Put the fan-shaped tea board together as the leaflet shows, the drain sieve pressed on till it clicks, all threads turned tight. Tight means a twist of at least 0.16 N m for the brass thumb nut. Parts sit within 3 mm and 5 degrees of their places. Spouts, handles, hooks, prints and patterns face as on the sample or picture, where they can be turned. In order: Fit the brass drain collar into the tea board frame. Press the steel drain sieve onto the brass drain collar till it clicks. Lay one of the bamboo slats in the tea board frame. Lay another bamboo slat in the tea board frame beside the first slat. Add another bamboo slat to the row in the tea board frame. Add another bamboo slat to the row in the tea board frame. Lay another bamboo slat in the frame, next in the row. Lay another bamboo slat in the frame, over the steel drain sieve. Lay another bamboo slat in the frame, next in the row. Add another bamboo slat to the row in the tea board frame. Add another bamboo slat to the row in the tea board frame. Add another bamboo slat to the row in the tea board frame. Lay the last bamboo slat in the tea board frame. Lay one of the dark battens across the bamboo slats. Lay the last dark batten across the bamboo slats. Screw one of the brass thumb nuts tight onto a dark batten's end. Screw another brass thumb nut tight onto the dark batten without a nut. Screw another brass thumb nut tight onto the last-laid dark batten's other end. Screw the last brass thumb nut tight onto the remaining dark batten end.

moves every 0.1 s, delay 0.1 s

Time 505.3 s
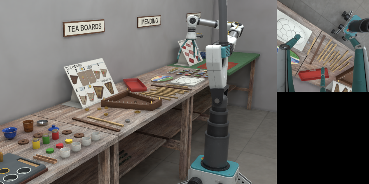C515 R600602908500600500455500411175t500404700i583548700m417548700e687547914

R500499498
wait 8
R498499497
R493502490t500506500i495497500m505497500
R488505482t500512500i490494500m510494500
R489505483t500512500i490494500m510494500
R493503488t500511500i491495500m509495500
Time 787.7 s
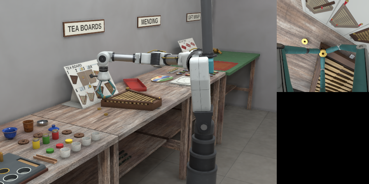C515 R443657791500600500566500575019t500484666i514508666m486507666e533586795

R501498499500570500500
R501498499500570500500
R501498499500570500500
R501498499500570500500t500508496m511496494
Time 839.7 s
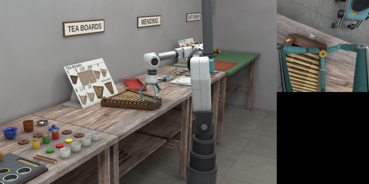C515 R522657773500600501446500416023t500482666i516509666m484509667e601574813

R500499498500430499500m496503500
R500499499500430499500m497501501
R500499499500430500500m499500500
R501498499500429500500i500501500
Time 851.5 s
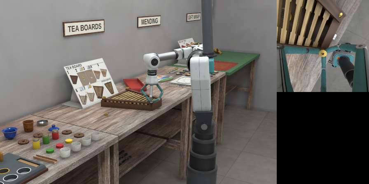C515 R522658773500600500579500439017t500484666i515507666m490509666e601575813

R501498497501508500500
R501498497501508500500
R501498497500508500500m503488496
R501498497500509500500
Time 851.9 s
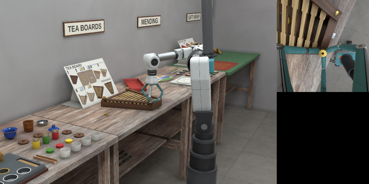C515 R522658773500600501574501433017t500484666i515507666m490509665e600575813

R501498497500509500500
R501498497500509500500m502487495
R501498497500509501500
R501498497500509501500
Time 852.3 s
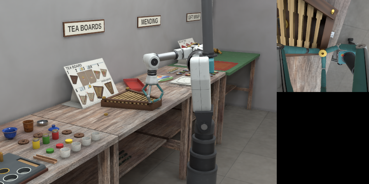C515 R522658773500600500567500426017t500483666i515507666m490509666e600575813

R501498497500509500500
R501498497500509500500
R501498497500509500500
R501498497501509500500
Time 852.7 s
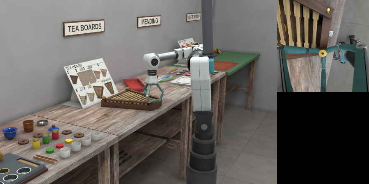C515 R522658773500600500559500419018t500483666i515506666m490508666e601575813

R500498498500498500500
R501499498
Rt500510494m505494497
hold
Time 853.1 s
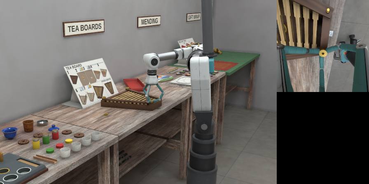C515 R522658773500600500560500420017t500484666i515507666m487502665e600575813

hold
R501498497500506500500i484497492m505496497
R501498497500512500500
R501498497501518500500
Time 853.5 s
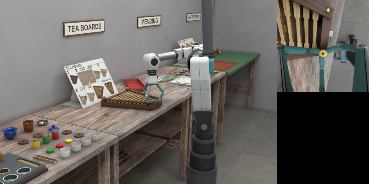C515 R522658773500600500558500419017t500484666i515507666m487503665e601575813

R502498497501522500500
R502498497501524500500
R502498497500524500500m506495497
R502498497500525500500
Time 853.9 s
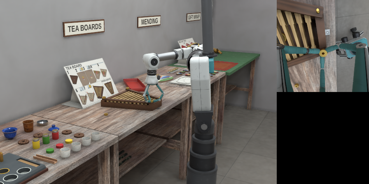C515 R522658773500600500537500407018t500484666i517506666m488505665e600575813

R502498497500524501500
R502499496500520501500
R501499496500515501500t500510494i482501491m506491495
R500499496500511500500
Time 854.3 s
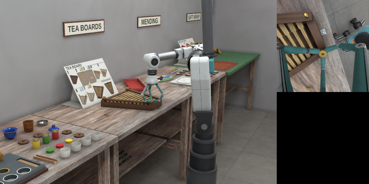C515 R522658773499600500512500401018t500485665i515503666m487508666e601574813

R500498496501509500500
R500498496501509500500m508489495
R500498496501510500500t500510494i481503492m508488494
R500498496500514500500i481504492m508487494
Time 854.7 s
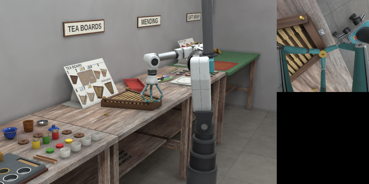C515 R522658773499600500501500400018t500485665i515503665m487509666e601574813

R500498496500517500500
R500498495500515500500i480505492m508486494
hold
hold
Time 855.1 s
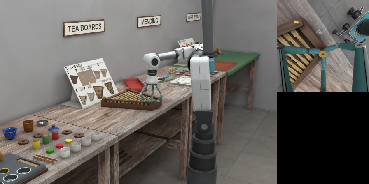C515 R522658773499600500487500401018t500485665i515502665m488509666e601573813

Ri480507492m507484494
hold
hold
R500498497501493500500t500505498i492500497m504493497
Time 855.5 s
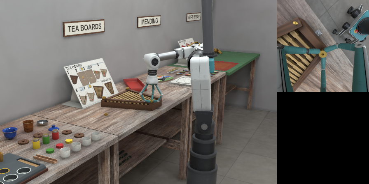C515 R522658773499600500485499401018t500485665i515502665m487509666e601573813

R501497498501486500500t500501500i500499500m501500500
R501497499501487499500t500499500i500501500m499500500
Rt500499499i501502499m499501500
Rt500498499i501502499m498501500
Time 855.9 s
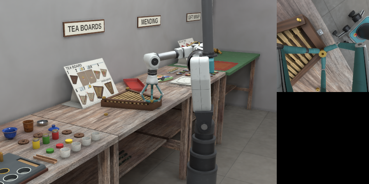C515 R522658773500600500497500400021t500483666i517501666m486510667e601573813

Rt500498500i502502500m498501500
Rt500492501i506507501m492503500
Ri505508502
Rt500496501i504507501
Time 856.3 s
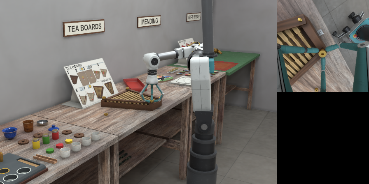C515 R522658773500600500499500400032t500476666i521507666m481512667e601573813

Rt500499501i501504501m498500501
hold
R500499499
Ri500501500
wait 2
R499491498
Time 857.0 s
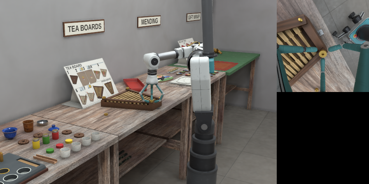C515 R522658773500600500499500400039t500474667i522513667m477513668e601573813

R495483496500497501500
R480481491500485501500
R463484485500470500500
R449489480500458500500e437584491
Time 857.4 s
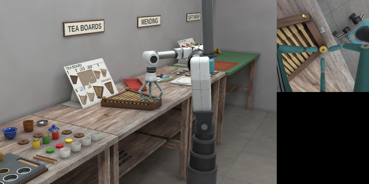C515 R517653771499600500513500401039t500474667i523513667m477513668e596584812

R442493476501452500500e427563487
R440495474501449500500e427533487
R440496474501447500500e430509488
R439497475501447500500e435499487
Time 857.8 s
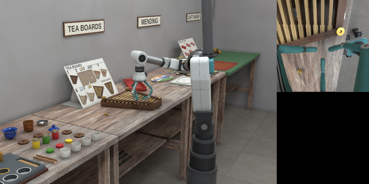C515 R500651764500600499559500419039t500474667i523513667m477513668e577600809

R439498476501447501500e439494485
R440498476501447501500e442492483
R440499476500447501500e445489481
R440501476500447501500e446491478
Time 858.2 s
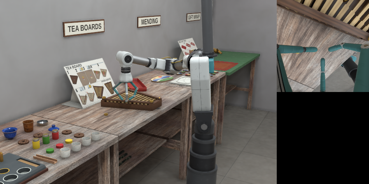C515 R479651756501600500595499468039t500474667i523513667m477513668e554599803

R441504477500447501500
R444511478500448501500
R450518480500453501500
R463525484500467501500
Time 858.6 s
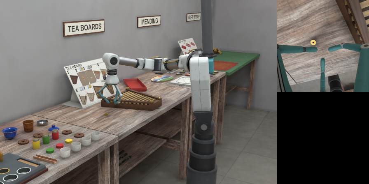C515 R460654749501600500596499528039t500474667i523513667m477513668e536597794

R477528490501482501500
R489526495
R496519497
R499511499
